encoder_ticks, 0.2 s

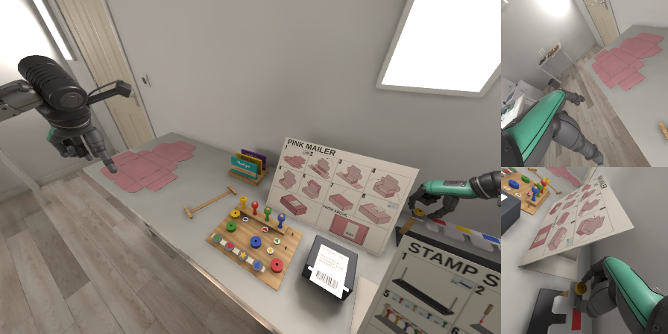R joints 76 62 -78 52 121 -64 -68, 561 -471 131, 0 1 -100, 69 72 1, 18, tips 15 23 124, 15 70 126, 6 43 74, -10 40 66, -22 39 60. L joints 112 85 -91 116 60 -106 88, 427 452 328, 1 0 -100, -42 -91 -1, 96, tips 15 12 123, 24 -106 124, 6 -107 125, -10 -40 66, -21 -39 59. Torso joints 297. Base. Head 9 31. Camera 121 13 569, 80 13 -58, 15 -99 -1
2917,2757,1158,2636,3422,1319,1277,18,15,23,124,15,70,126,6,43,74,-10,40,66,-22,39,60,3319,3010,1018,3369,2736,843,3047,96,15,12,123,24,-106,124,6,-107,125,-10,-40,66,-21,-39,59,297,0,0,2048,2146,2406

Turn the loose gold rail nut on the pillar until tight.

2924,2706,1172,2546,3429,1241,1171,19,15,23,124,15,69,125,6,43,74,-10,40,66,-21,39,60,3319,3011,1018,3370,2736,842,3047,96,16,12,123,24,-106,124,5,-106,125,-10,-40,66,-21,-39,59,298,0,0,2048,2145,2406
